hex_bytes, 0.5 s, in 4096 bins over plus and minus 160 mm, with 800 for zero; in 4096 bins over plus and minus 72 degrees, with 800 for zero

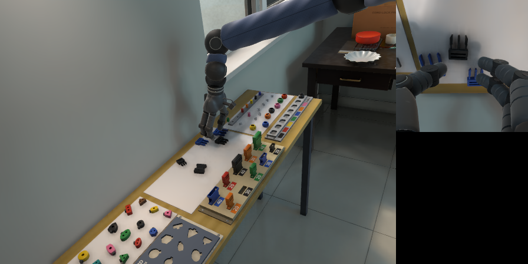R -29 633 1014, -13 99 7, -62 -3 -78, 50, tips 0 -37 177, 15 35 178, -15 36 178. Base. Camera 691, -8 53 85, 99 16 0

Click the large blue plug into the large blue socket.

61055B90780B85C851AD6800800800800800800800800800800800800
